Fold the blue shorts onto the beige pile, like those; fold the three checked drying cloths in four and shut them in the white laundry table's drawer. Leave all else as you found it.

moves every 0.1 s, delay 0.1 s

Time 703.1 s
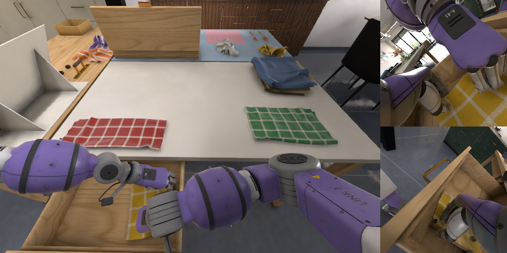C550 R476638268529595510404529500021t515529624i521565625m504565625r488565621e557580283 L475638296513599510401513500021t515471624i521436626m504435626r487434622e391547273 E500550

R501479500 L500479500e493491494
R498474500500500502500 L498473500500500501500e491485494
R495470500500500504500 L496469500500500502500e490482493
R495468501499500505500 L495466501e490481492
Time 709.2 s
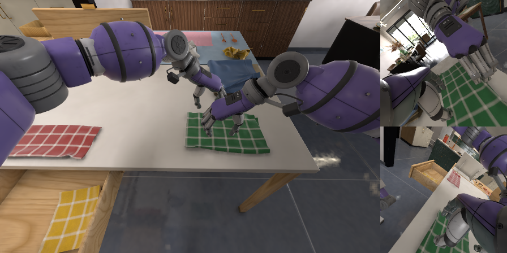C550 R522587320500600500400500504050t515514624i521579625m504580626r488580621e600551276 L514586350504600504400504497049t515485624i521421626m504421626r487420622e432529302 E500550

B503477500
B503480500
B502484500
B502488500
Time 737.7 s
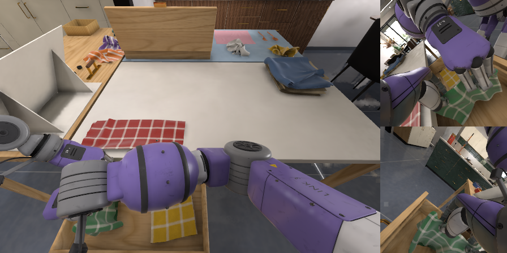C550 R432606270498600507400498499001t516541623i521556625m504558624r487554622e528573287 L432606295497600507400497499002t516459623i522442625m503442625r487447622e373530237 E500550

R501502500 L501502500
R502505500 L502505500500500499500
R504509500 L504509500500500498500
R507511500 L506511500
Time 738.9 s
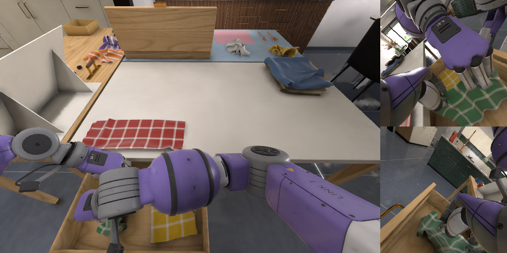C550 R444614270500600507400500499001t516541623i521556625m504558624r487554622e540577286 L444614295500600507400500499002t516459623i522442625m503442625r487447622e375533247 E500550

R519504501500500497500 L519503500500500499500
R519504501500500497500 L519503500
R519504500500500497500 L519504500500500498500
R518504500500500497500e515497502 L518505500e506501516
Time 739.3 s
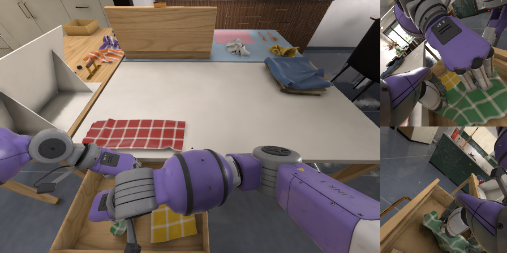C550 R452615270503600507400503499001t516541623i521556625m504558624r487554622e546578286 L452615295501600507400501499002t516459623i522442625m503442625r487447622e377534252 E500550

R518505500e515497502 L518505500
R518505500500500498500 L518505500501500499500
R518506500501500497500 L518506500
R517507500 L517506500501500499500
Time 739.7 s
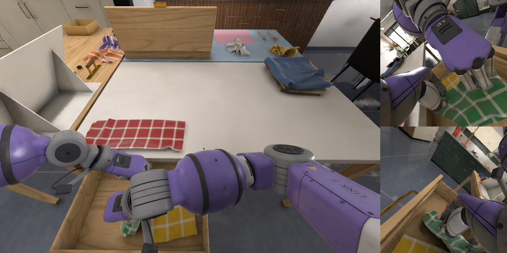C550 R460617270506600507400507499001t516541623i521556625m504558624r487554622e553577287 L460617295503600507400503499002t516459623i522442625m503442625r487447622e380535259 E500550

R515507500501500498500 L516507500501500499500
R513506500500500498500 L514506500
R510504500 L510504500501500499500
R507504500500500499500 L507503500
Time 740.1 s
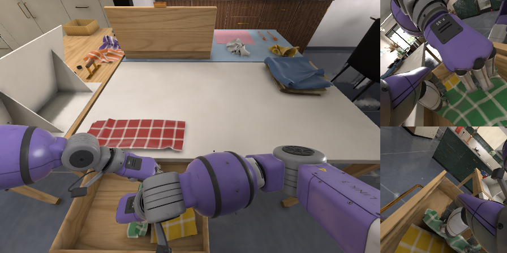C550 R466620270509599508400510499001t516541623i521556625m504558624r487554622e558577286 L466620295504600508400504499002t516459623i522442625m503442625r487447622e383537264 E500550

R503502500
hold
L500500500
hold
R501500500
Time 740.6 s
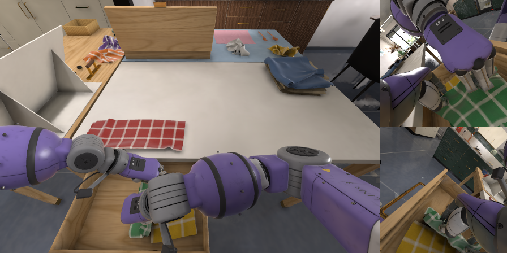C550 R468621270510599508401510499001t516541623i521556625m504558624r487554622e559577285 L468620295505599509400505499002t516459623i522442625m503442625r487447622e383538265 E500550

R503501500 L502501500
R505503500 L505503500
R508505500500500499500 L509505500
R511506500500500498500 L511506500500500499500
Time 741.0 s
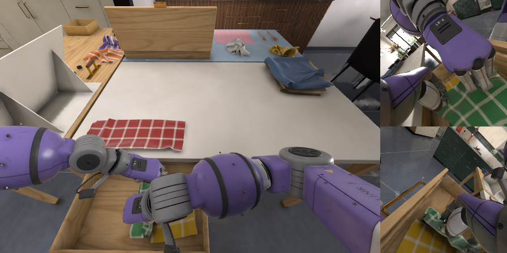C549 R470621270510599508401511499001t516541623i521556625m504558624r487554622e561577285 L470621295505599509400505499002t516459623i522442625m503442625r487447622e384539266 E500550

R513507500501500498500 L514507500e509504512
R515509500501500498500 L516509500500500499500
R516510500500500497500 L516510500500500499500
R516511500499500496500 L516510500500500498500
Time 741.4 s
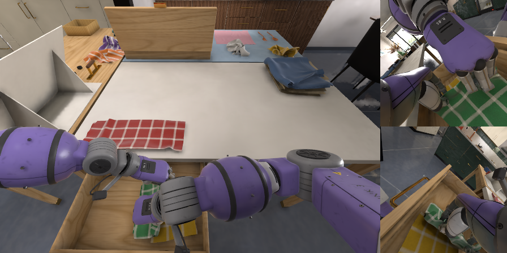C549 R475625271513599509401513500001t516541623i521556625m504558624r487554622e565577284 L475625295506599509400506499002t516459623i522442625m503442625r487447622e388541271 E500550

R516511500500500496500 L515511500
R516512500501500496500 L515511500501500498500
R515512500501499496500 L515511500
R514512500501499495500 L515512500501499498500
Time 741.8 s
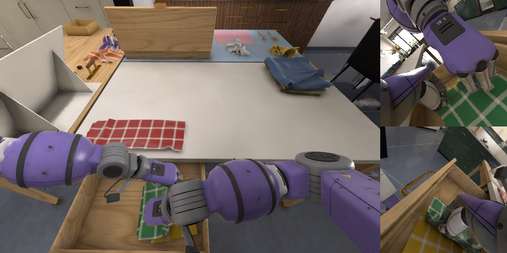C550 R482630271519598510402519499001t516541623i521556625m504558624r487554622e569577282 L482629295508599509400508499002t516459623i522442625m503442625r487447622e392546274 E500550

R515511500501500495500 L516511500501500497500
R515510500501500495500r500499500 L516510500501500497500
R514508500500500496500 L515508500501500498500
R513506500500500496500 L513506500
